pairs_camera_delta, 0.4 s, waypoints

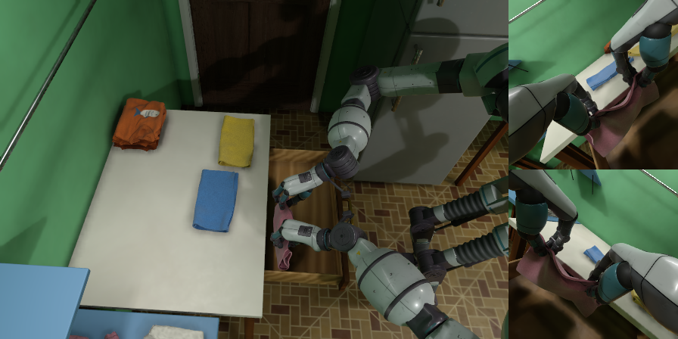R 109 119 1311, -31 60 74, -94 -6 -34, 2, tips 22 47 153, 31 69 155, 6 69 154. L 100 235 1225, -29 48 83, 91 41 7, 2, tips 23 -45 153, 31 -67 155, 6 -67 154. Base. Camera 1963, 1 -59 -81

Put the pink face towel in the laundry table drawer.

R: position x=+3 y=+30 z=+41 rotation rx=-0.1 ry=-0.1 rz=+0.0 grip=-2 thumb thumb_x=+2 thumb_y=+26 thumb_z=-10 index index_x=-2 index_y=-19 index_z=-8 middle middle_x=+0 middle_y=-7 middle_z=-3 | L: position x=+4 y=+29 z=+41 rotation rx=+0.0 ry=-0.1 rz=+0.1 grip=-1 thumb thumb_x=+2 thumb_y=-27 thumb_z=-11 index index_x=-2 index_y=+19 index_z=-9 middle middle_x=+0 middle_y=+8 middle_z=-3 | base forward=+0 left=+0 turn_left=+0.0
